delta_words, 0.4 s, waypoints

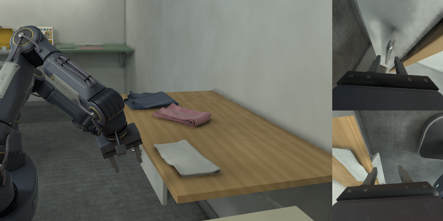R -98 427 906, 19 89 42, -90 32 -28, 60. L -157 560 1400, 85 22 -47, 30 -95 10, 39. Base. Camera 1354, 1 28 96, 100 -3 0

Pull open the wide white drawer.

R near 1 L right 18 down 5 near 10 tipaway 0 B500500500
